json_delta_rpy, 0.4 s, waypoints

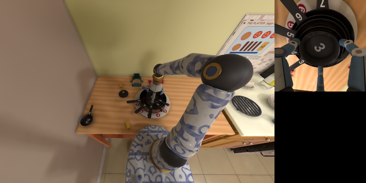R 449 18 111, 0 0 -100, 96 -27 0, 113, tips 0 -68 146, 55 32 147, -53 32 147. Base. Head 0 52. Camera 16 151 707, 62 0 -78, 0 -100 0

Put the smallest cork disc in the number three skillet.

{"arm": {"position": {"x": 0.2, "y": -0.2, "z": 6.5}, "grip": 0.87, "thumb": {"thumb_x": 0.0, "thumb_y": -2.0, "thumb_z": 0.0}, "index": {"index_x": 4.8, "index_y": 1.9, "index_z": -0.9}, "middle": {"middle_x": -7.6, "middle_y": 3.8, "middle_z": 0.0}}, "base": {"forward": 0.0, "left": -0.1, "turn_left": 0.0}}
